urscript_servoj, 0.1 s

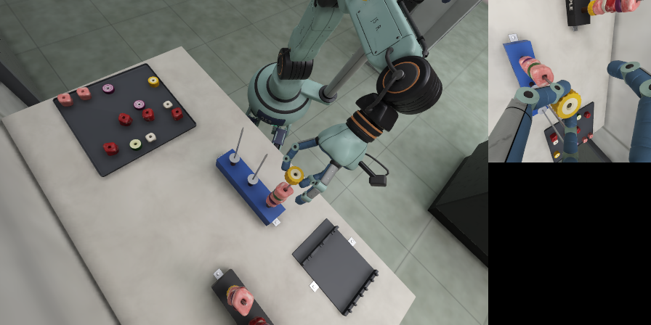R joints -25 1 78 -35 69 96, 547 88 300, 50 -28 -82, 29 -84 46, 58, tips 0 -7 147, 50 29 147, -39 25 148. Torso joints 63. Base. Camera 773 -45 743, -44 0 -90, -32 93 16
servoj([-0.4309, 0.0213, 1.3551, -0.6092, 1.2082, 1.6719])
rq_move(150)
set_thumb([0.000, -0.007, 0.147])
set_index([0.050, 0.029, 0.147])
set_middle([-0.039, 0.025, 0.148])
set_torso([0.063])
set_base([0.000, 0.000, 0.0000])

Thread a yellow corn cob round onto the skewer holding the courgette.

servoj([-0.4354, 0.0408, 1.3684, -0.6195, 1.1824, 1.6949])
rq_move(177)
set_thumb([0.000, -0.003, 0.144])
set_middle([-0.031, 0.018, 0.146])
set_base([0.000, 0.000, -0.0001])
